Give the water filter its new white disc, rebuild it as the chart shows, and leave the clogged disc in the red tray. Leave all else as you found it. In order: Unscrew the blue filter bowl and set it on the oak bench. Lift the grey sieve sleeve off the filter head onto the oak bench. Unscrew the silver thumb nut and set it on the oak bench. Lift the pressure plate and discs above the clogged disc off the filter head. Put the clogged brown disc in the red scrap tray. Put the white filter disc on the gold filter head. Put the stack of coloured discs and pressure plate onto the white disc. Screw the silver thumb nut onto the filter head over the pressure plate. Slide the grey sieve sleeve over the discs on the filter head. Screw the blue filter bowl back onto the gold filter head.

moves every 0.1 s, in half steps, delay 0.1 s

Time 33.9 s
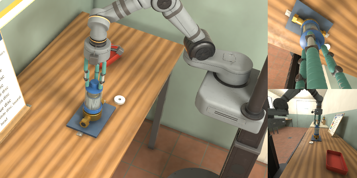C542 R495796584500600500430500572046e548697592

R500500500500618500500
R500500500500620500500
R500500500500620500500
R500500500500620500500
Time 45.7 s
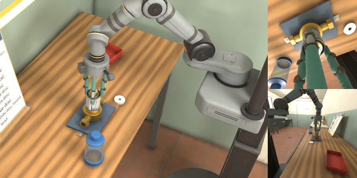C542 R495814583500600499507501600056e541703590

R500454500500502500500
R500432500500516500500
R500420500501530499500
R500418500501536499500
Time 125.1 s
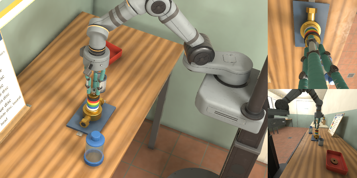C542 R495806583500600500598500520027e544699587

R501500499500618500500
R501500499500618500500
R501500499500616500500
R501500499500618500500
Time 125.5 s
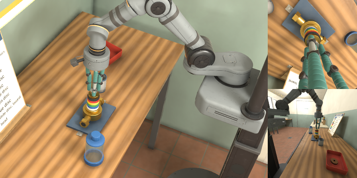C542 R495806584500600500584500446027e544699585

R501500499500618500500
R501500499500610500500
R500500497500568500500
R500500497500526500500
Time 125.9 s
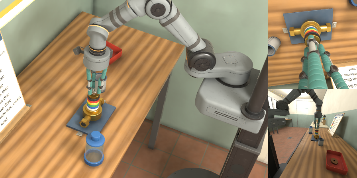C542 R495806584500600500515500401027e544699583

hold
hold
R500500497500496500512
R500500497500486500500
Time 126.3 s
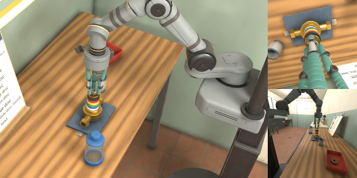C542 R495806584500600500514500401028e544699583

R499500499500448500500
R499500501500408500500
R500500503500388500500
R501500501499382499500
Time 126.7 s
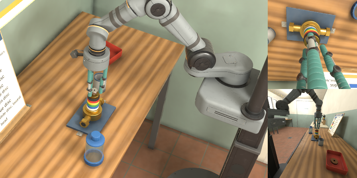C542 R495806583500600500566500424040e544699584

R500500500499380499500
R500500500499380501500
R500500500499380501500
R500500500500380500500
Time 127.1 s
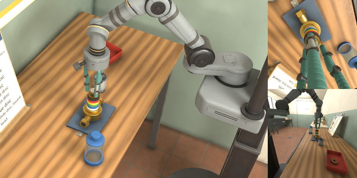C542 R495806583500600500600500504040e544699586

R500500500500380500500
R500500500500380500500
R500500500499380499500
R500500500499382499500
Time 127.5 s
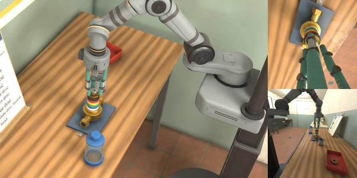C542 R495806583500600500568500574040e544699588

R499500501500380500500
R500500500500380500500
R500500500500380500500
R500500500499378499500
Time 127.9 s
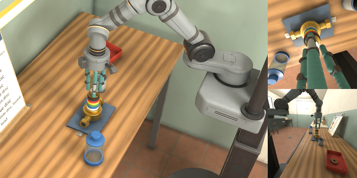C542 R495806583500600500475500597040e544700590

R499500501499378499500
R500500500500382500500
R500500500499382501500
R500500500500380500500
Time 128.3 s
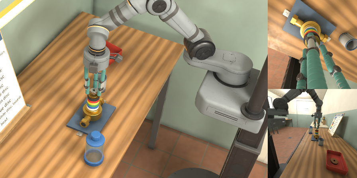C542 R495806583500600500414500551040e544700591

R501500501500380500500
R500500500500380500500
R500500500500380500500
R500500500500380500500
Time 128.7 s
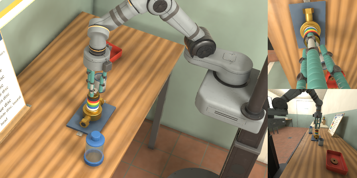C542 R495806583500600500411500454040e545701593

R500500500500380500500
R500500500500388500500
R500500500500430500500
R500500500500474500500
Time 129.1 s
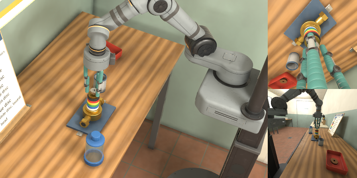C542 R495806583500600500464500407040e545702594

hold
hold
R500500500500504500483
R500500500500514500500
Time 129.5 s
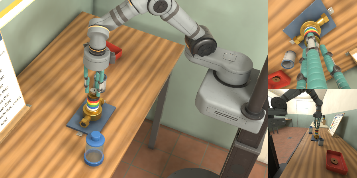C542 R495806583500600500467500406039e545702594

R500500500500552500500
R500500500500590500500
R501500499500612500500
R501500499500618500500
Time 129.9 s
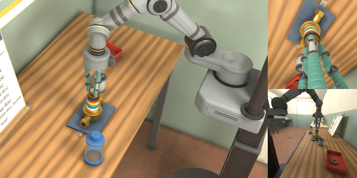C542 R495806584500600500429500430028e545702594

R501500499499622499494
R501500499499620499500
R501500499500620500500
R500500500500620500500
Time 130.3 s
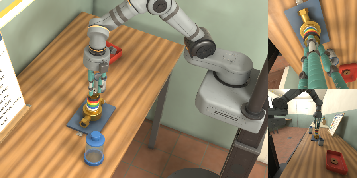C542 R495806584500600500401500512027e545701592

R499500499499618499500
R499500499500618500500
R499500499500622500500
R499500499500620500500
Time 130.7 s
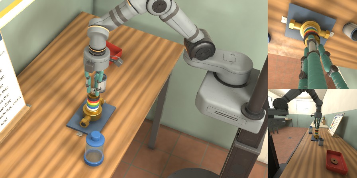C542 R495806583500600500457500590027e544700591

R499500499500620500500
R499500499500620500500
R499500499500620500500
R500500500500620500500
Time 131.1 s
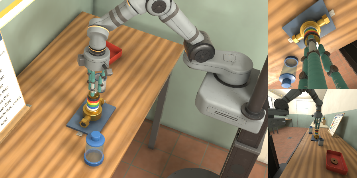C542 R495806583500600500544500590027e544699589

R500500500500620500500
R500500500500620500500
R500500500500620500500
R500500500500620500500
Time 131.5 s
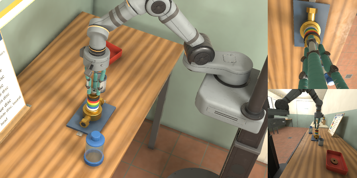C542 R495806583500600500597500522027e544699587

R500500500500620500500
R500500500500620500500
R500500500500620500500
R500500500500622500500
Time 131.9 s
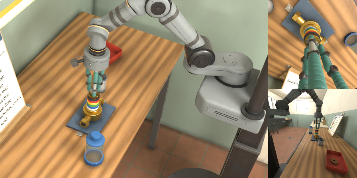C542 R495806583500600500585500447027e544699585

R500500500500620500500
R500500500500612500500
R500500500500572500500
hold
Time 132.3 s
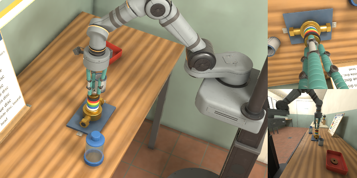C542 R495806583499600500518500402027e544699583

hold
hold
R500500500500496500512
R500500500500486500500
R501500499500450500500
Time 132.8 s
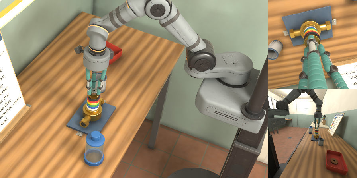C542 R495806583500600500514500401028e544699583

R501500499500410500500
R500500500500388500500
R499500501499382499500
R500500503499380499500
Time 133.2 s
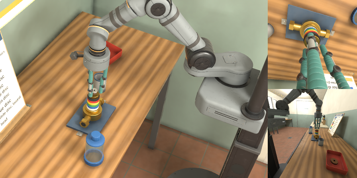C542 R495806583500600500566500425039e544699584

R500500500500382500500
R500500500499382501500
R500500500499380501500
R500500500500380500500
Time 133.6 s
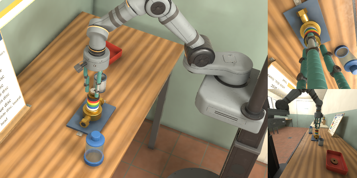C542 R495806583500600500600500504039e544699586

R500500500500380500500
R500500500500380500500
R500500500499382499500
R500500500499380499500
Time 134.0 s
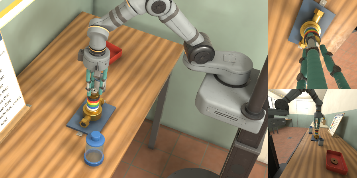C542 R495806583500600500550500587039e544699589

R500500500500380500500
R500500500500380500500
R500500500500380500500
R500500500500380500500
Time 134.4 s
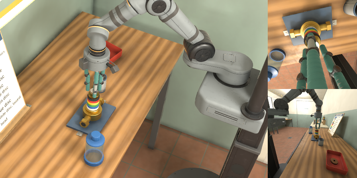C542 R495806583500600500474500597039e544700590

R499500501500380500500
R501500501499380499500
R500500500499380499500
R500500500500382500500
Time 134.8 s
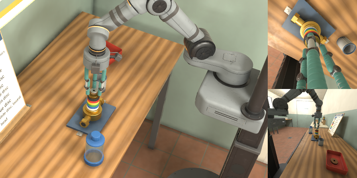C542 R495806583500600500404500529039e544701592

R500500500500382500500
R500500500500380500500
R500500500500380500500
R500500500500380500500
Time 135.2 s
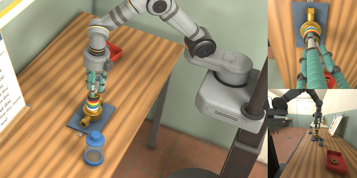C542 R495806583500600500417500444039e545702593

R500500500500388500500
R500500500500430500500
R500500500500474500500
hold
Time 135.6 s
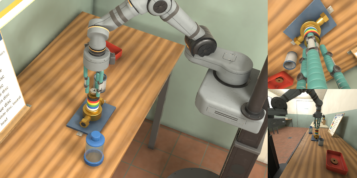C542 R495806583500600500466500406040e545702594

hold
R500500500500504500483
R500500500500514500500
R500500500500552500500
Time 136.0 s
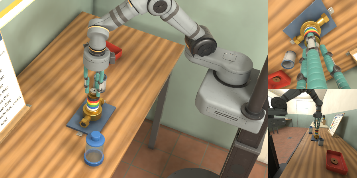C542 R495806583500600500466500406036e545702594

R500500500500590500500
R500500500500612500500
R500500500500618500500
R500500500500620500494
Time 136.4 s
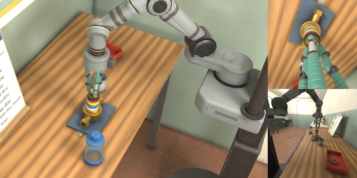C542 R495806583500600500415500448028e544701593

R500500500500620500500
R500500500500620500500
R500500500500620500500
R501500499500620500500
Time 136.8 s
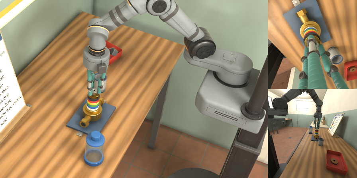C542 R495806583500600500403500523027e544701592

R501500499500620500500
R501500499500620500500
R501500499500620500500
R501500499500620500500
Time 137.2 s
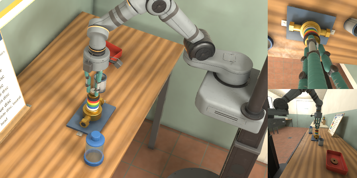C542 R495806584500600500458500591027e544700591

R500500500500620500500
R499500499500618500500
R499500499500620500500
R499500499500622500500
